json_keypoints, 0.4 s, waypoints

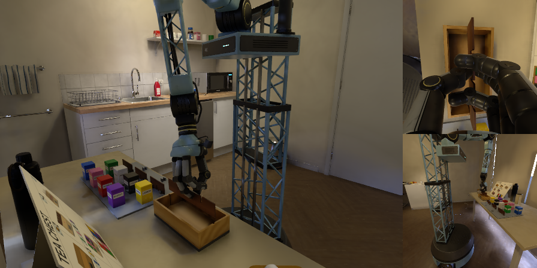R 423 423 121, 4 38 -93, 95 27 15, 0, tips 0 -6 173, 30 -15 154, 0 16 177, -30 -23 134. Base. Camera 648 1060 481, -35 -90 -25, -93 37 -2
{"arm": {"points": [418.4, 377.8, 231.9, 413.4, 420.3, 119.4, 432.4, 425.8, 122.4], "thumb": [0.0, -6.0, 173.4], "index": [30.3, -14.8, 154.0], "middle": [0.0, 15.6, 177.4], "ring": [-30.3, -23.2, 134.4]}, "base": [0.0, 0.0, 0.000]}

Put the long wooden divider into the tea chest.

{"arm": {"points": [416.9, 379.5, 223.9, 416.1, 421.5, 111.1, 435.0, 426.9, 114.7], "thumb": [0.0, 3.2, 168.7], "index": [30.3, -14.7, 154.4], "middle": [0.0, 4.0, 173.0], "ring": [-30.3, -23.0, 135.0]}, "base": [0.4, 0.0, -0.001]}
